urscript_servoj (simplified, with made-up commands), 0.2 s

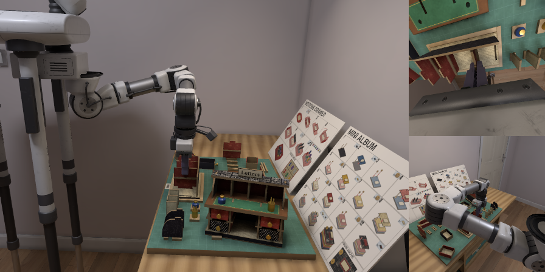R joints -18 104 91 116 78 90 -87, 582 -260 99, 2 11 -99, -17 -98 -11, 3. Torso joints 609. Base. Camera 480 -1208 506, 16 94 -29, 99 -16 3
servoj([-0.3179, 1.8138, 1.5832, 2.0173, 1.3666, 1.5665, -1.5122])
rq_move(248)
set_torso([0.609])
set_base([0.000, 0.000, 0.0000])

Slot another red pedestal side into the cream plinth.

servoj([-0.3214, 1.8092, 1.5822, 2.0200, 1.3723, 1.5568, -1.5124])
rq_move(255)
